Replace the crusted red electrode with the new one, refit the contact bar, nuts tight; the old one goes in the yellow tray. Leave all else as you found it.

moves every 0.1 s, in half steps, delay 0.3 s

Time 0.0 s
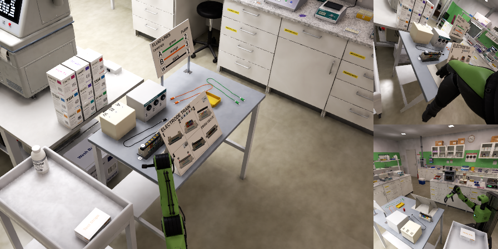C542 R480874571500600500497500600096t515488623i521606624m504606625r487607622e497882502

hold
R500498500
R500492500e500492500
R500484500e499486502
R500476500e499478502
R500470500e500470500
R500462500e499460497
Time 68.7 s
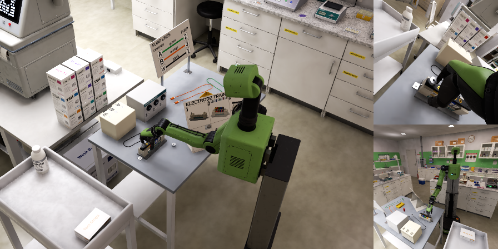C542 R457903641500600500420500560029t515519624i514580626m506544574r490540566e543848596

R533500484500502500500i500493499
R536500507498508499500i500496500
R530502526498510499500
R510502533500510500500i499500500
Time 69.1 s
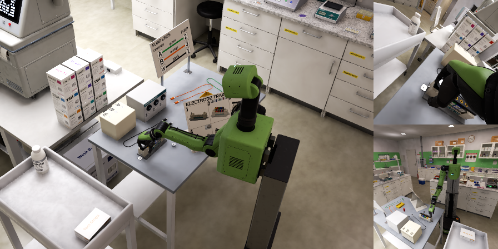C542 R459903635500600500418500557025t515518624i516574625m506544574r490540566e547851592

R491502531500508500500i499502500
R476500520500502500500i499503500
R466498509500496500500i499504500
R459498504500494500500i500504501
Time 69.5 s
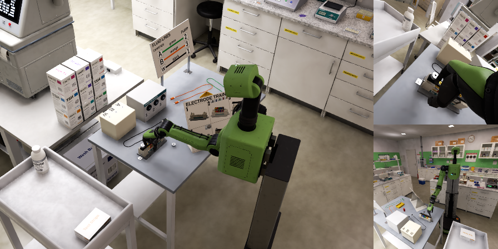C542 R462903640500600500421500562024t515518624i515571625m506544574r490540566e549851595

R460500502
R476500500i501500500
R494498499
R502498501i500499500
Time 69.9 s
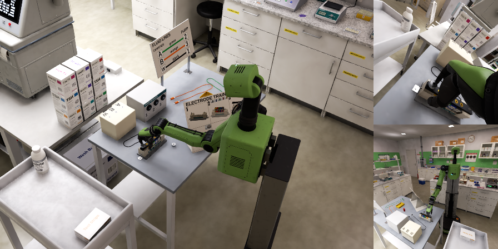C542 R455903643500600500420500561026t515519624i514576625m506544574r490540566e542847597

hold
hold
hold
R497500501t500502500i500497500
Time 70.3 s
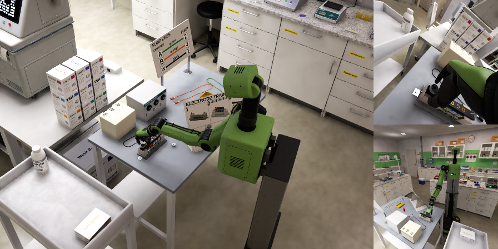C542 R453903643500600500420500560026t515519624i515576625m506544574r490540566e539845597

R497498501t501507499i501492499m500500498r500500498
Rt500505500i500494500m500499500r500500501
Rt500504500i500495500r500500501
Rt500503500i500496500m500500501r500500501
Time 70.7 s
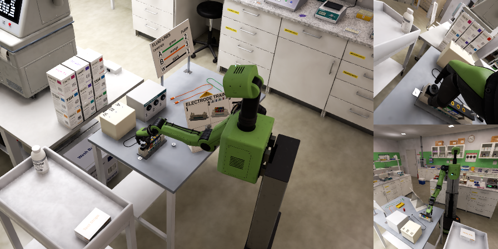C542 R453903643500600500420500560024t515519624i515574626m506544574r490540566e539845598

Rt500503500i500495500
Rt500504500i500495500
R500500500t500504500i499500500
Rt500504500
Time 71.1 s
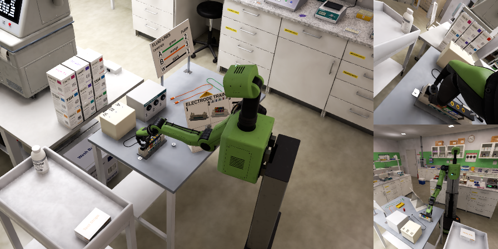C542 R453903643500600500420500560015t515525624i515567625m507543574r490540566e539845598

Rt500499500i500498499
Rt500503499i501492498m500500499r500500499
Rt500506498i502488497m500500497r500500497
Rt500505499i501492499
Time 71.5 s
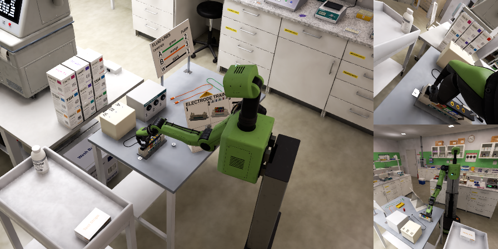C542 R453903643500600500420500560012t515529624i515567626m507544574r490540566e539845598

Rt500505499m500500497r500500497
Rm500500497r500500497
Rt500506499i501492498m500500497
Rm500500497r500500497
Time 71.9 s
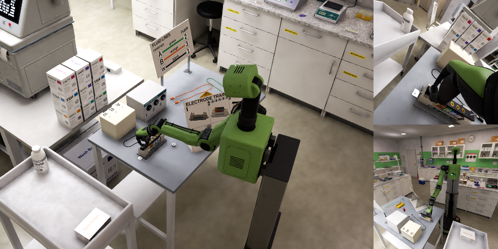C542 R453903643500600500420500560010t515528624i515564626m507544572r490540564e539845598

Rm500500497r500501497
R501498498t500506498m500500497
R501484498i501491497m500500497r500501498
R501470498t501507498m500500497r500501498
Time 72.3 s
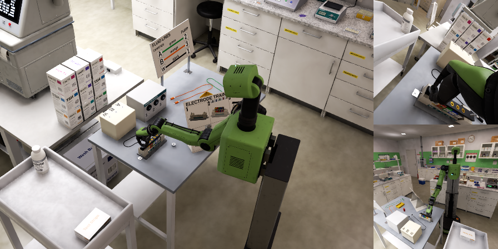C542 R453903643500600500420500560010t515529624i515564626m507544568r490540560e539845598

R501476498t501508498i502490497m500501498
Rm500501498r500501498
Rt500509498r500501499
Rt500510498
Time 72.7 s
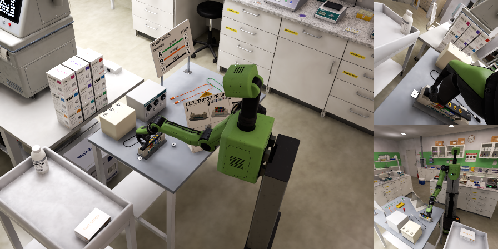C542 R453899643500600500420500560010t516528624i515563625m507544564r490542557e539845598

hold
hold
R501478498i501490497
R506462492502498501500
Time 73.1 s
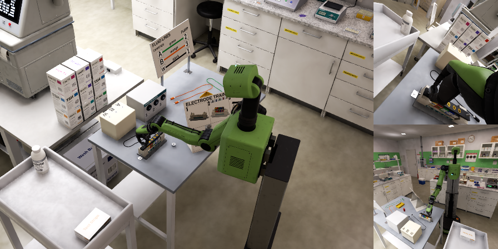C542 R453899643500600500420500560011t516528624i516563625m507545563r490543556e539845598

R522468470503494499500t500511497i501489497
R538486447501490498500t501511497
R545526437500488500500
R544564438500488500500
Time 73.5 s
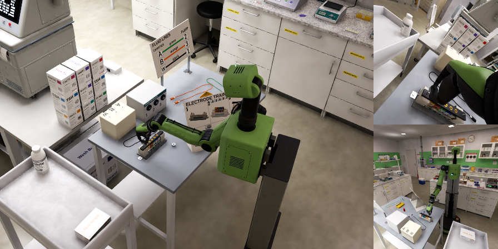C542 R455893640500600501419499559010t516529624i515563625m507545563r490543556e542847596

R537586449498490499500
R525588463497494501500
R514578478497496501500
R507562488
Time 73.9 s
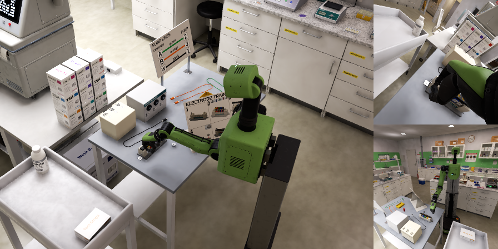C542 R464902629500600501415500552010t516529624i515563625m507545563r490543556e551853590

R502546494
R501532498
R500516500
hold
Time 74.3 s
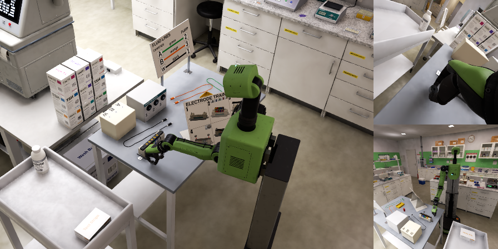C542 R467919625500600500414500550010t516529624i515563625m507545563r490543556e554855585

hold
Rt499508498i501492498
R500498500t500503499i501497499
Rt500499500i500501500
R499496502t500498500i500502500
